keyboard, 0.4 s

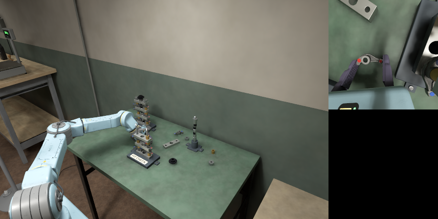R -135 751 1003, 55 83 -12, -21 1 -98, 59. Base. Camera 767, -2 47 88, 100 5 0

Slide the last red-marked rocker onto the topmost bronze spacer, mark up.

> r5 x10
